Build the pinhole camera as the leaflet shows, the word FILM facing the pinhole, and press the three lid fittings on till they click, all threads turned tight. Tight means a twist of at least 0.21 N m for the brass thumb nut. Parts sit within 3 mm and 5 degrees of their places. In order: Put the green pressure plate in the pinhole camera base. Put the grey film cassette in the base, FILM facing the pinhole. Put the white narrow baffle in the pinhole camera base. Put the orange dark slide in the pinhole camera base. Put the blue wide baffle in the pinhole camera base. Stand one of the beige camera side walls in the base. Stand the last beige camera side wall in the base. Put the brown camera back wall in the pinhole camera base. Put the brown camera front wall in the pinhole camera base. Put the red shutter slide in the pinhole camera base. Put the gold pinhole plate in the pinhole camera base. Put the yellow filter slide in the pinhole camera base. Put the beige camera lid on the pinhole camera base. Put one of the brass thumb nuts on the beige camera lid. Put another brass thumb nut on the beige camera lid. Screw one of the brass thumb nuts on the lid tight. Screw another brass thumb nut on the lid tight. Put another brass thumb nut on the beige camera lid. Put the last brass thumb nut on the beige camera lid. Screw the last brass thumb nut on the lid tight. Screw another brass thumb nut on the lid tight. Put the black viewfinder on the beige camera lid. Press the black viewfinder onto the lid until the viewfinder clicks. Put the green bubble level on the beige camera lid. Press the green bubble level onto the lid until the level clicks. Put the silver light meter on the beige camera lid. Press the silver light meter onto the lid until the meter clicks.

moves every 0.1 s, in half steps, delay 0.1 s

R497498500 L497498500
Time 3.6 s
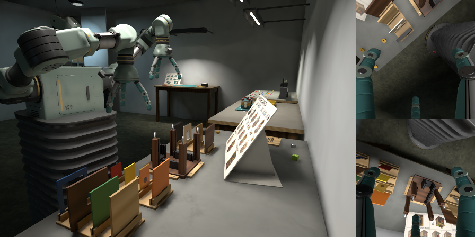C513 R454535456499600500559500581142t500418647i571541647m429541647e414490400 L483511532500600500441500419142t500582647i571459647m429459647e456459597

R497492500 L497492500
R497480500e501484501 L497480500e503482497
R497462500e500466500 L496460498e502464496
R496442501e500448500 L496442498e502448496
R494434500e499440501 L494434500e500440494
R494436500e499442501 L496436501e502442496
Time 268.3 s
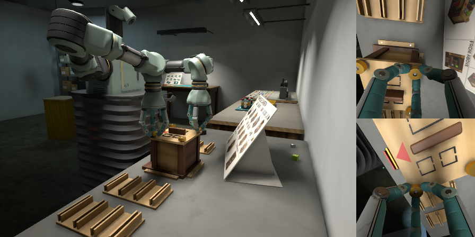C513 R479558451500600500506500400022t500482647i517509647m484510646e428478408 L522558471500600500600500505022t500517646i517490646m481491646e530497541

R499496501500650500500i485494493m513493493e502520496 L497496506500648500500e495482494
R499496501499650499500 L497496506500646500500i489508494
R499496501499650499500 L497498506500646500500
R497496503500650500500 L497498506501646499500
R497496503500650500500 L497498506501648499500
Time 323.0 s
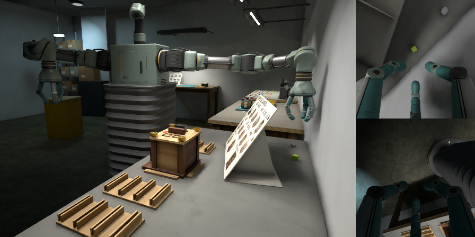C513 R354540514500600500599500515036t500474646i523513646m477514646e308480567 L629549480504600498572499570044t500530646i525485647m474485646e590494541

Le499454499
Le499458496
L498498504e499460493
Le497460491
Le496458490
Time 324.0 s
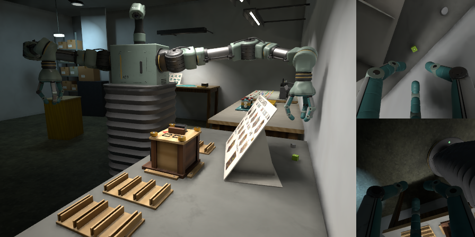C513 R354540514500600500599500515036t500474646i523513646m477514646e308480567 L629549480504600497572499569044t500530646i525485647m474485646e588477539

Le492468480
hold
hold
hold
L497500503
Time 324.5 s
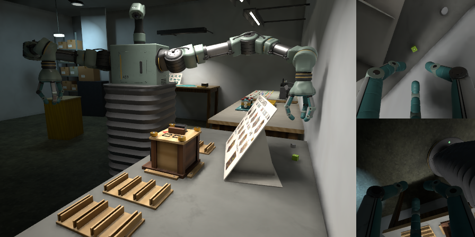C513 R354540514500600500599500515036t500474646i523513646m477514646e308480567 L629549480504600497572499569044t500530646i525485647m474485646e587471536

L493514504
L487536504
L487576507
L490612507
L498638504
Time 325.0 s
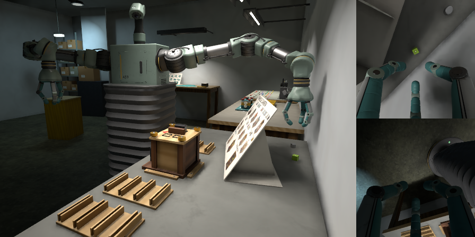C513 R354540514500600500599500515036t500474646i523513646m477514646e308480567 L628557480504600497572499569044t500530646i525485647m474485646e587473536

L508640500
L511614498500500500500
L509578497
L503540500
hold
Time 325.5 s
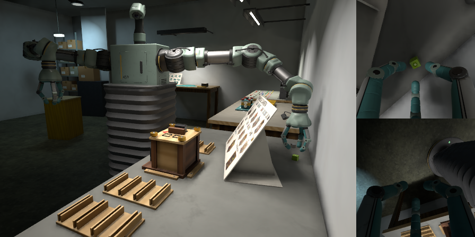C513 R355540514500600500599500515036t500474646i523513646m477514646e308480567 L629583479503600497572500569044t500530646i525485647m474485646e588486527

hold
hold
hold
L503512503500504500500
L504528504500508500500
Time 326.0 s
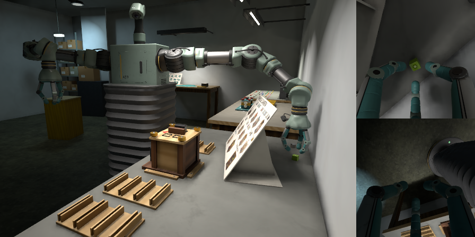C513 R354540514500600500599500515036t500474646i523513646m477514646e308480567 L629584480503600497572499569044t500530646i525485647m474485646e587487525

L504540504
L501538504500506500500
L500526503
hold
hold
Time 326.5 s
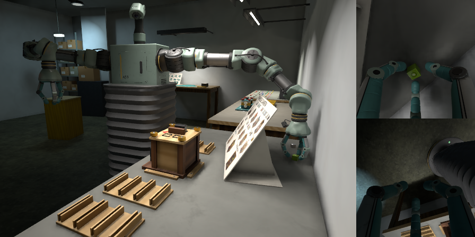C513 R354540514500600500599500515036t500474646i523513646m477514646e308480567 L630591480503600497575499566044t500530646i525485647m474485646e586491521

Lt500497501i496503500m503502501
Lt500489501m509506501
Lt500490500i496503500m509505500
Lt500494500i495503500m506503500
Lt500498500i495503500m503502500
